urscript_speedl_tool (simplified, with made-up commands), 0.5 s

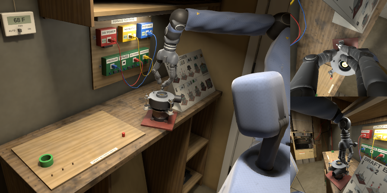R 108 465 1195, -12 99 10, 91 15 -39, 9, tips 0 -16 176, 15 15 178, -15 15 178. Base. Camera 654, 2 42 91, 100 -4 0

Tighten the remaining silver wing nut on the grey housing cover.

speedl(in_tool([0.006, 0.005, 0.030, 0.01, 0.01, -0.02]), a=5)
rq_move(241)
set_thumb([0.000, 0.000, 0.000])
set_index([0.000, 0.000, 0.000])
set_middle([0.000, 0.000, 0.000])
set_base([0.000, 0.000, 0.000])
